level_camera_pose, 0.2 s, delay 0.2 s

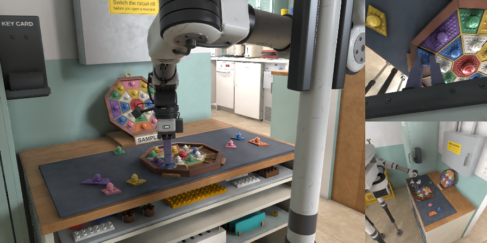R -49 316 836, 0 100 0, -3 0 100, 15. Base. Camera 365, -1 24 97, 100 3 0
R488579459500600500497500600015 B500500500

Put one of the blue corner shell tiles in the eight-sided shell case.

R488581459500600500497500600025
